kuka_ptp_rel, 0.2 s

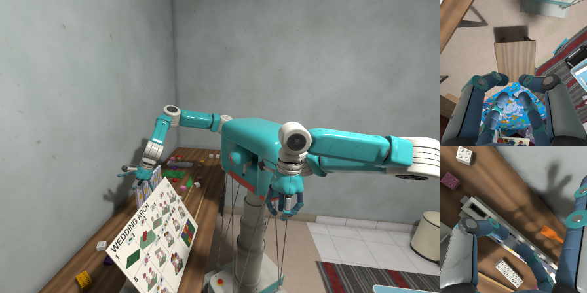R joints 99 40 -99 86 -102 75 18, 576 -188 201, 36 -28 -89, -61 -79 0, 20, tips 0 -17 111, 95 0 110, 0 17 110, -97 0 108. L joints 60 113 -37 128 -60 95 -89, 285 412 359, 0 0 -100, -62 -79 0, 23, tips 0 18 123, 18 0 123, 0 -18 123, -18 0 123. Torso joints 450. Base. Camera 680 721 710, -49 -80 -33, -86 51 3

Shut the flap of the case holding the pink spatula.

R: PTP_REL {A1 2.70, A2 0.89, A3 0.13, A4 0.87, A5 2.33, A6 1.21, A7 -0.65}
R: GRIP(26.7)
R: SET_thumb({thumb_x 0.0, thumb_y -0.9, thumb_z 0.0})
L: PTP_REL {A1 0.16, A2 0.31, A3 0.12, A4 -0.07, A5 0.31, A6 0.13, A7 -0.20}
L: GRIP(23.0)
SET_torso({t1 -1.9})
